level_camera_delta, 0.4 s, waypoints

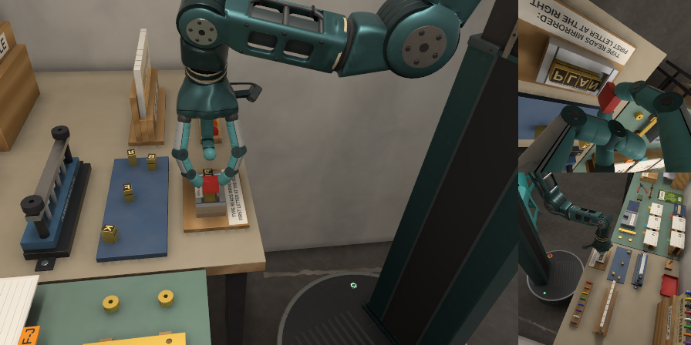R -55 409 504, 5 93 -36, 15 -36 -92, 32, tips 0 29 106, 19 11 154, -19 11 154. Base. Camera 487, 4 62 78, 100 -6 0

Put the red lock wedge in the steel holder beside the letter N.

R499510500499501502485t500500499i488493495m511494495 B500500500
